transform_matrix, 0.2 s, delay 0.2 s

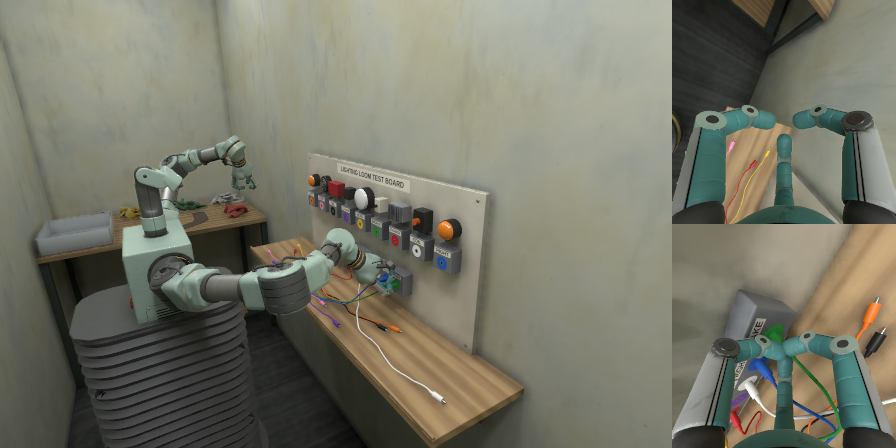R 616 -354 101, 71 -3 -70, -70 4 -71, 2, tips 0 -5 130, 9 2 132, -10 7 133. L 434 483 283, 29 51 -81, 40 71 58, 22, tips 0 19 133, 16 -10 133, -17 -9 133. Base. Camera 5 -1182 640, 44 84 -31, 88 -48 -4
right matrix: -0.053 -0.699 0.713 0.616 -0.999 0.042 -0.033 -0.354 -0.007 -0.714 -0.700 0.101; gripper: 0.002; thumb: 0.000 -0.005 0.130; index: 0.009 0.002 0.132; middle: -0.010 0.007 0.133
left matrix: -0.871 0.396 0.290 0.434 0.491 0.709 0.507 0.483 -0.005 0.584 -0.811 0.283; gripper: 0.022; thumb: 0.000 0.019 0.133; index: 0.016 -0.010 0.133; middle: -0.017 -0.009 0.133
base: 0.000 0.000 0.000

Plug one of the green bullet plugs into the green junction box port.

right matrix: -0.051 -0.695 0.717 0.619 -0.999 0.039 -0.033 -0.354 -0.005 -0.718 -0.696 0.100; gripper: 0.000; thumb: 0.000 -0.001 0.127; index: -0.004 -0.002 0.124; middle: 0.001 -0.001 0.124
left matrix: -0.871 0.396 0.289 0.435 0.491 0.709 0.506 0.484 -0.005 0.583 -0.813 0.283; middle: -0.017 -0.010 0.133
